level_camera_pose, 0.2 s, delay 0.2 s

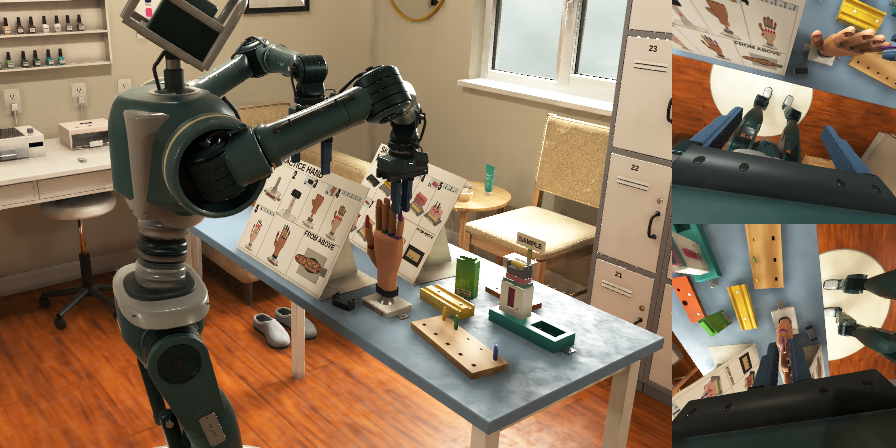R 149 537 1574, -1 100 1, -82 0 -58, 16. L -55 450 1621, 0 100 0, 59 0 -81, 110. Base. Camera 806, 0 35 94, 100 -1 0
R537634643499600501418500442016 L486612655500600500559500419110 B500500500

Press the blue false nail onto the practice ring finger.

R541624638499600501433500426016
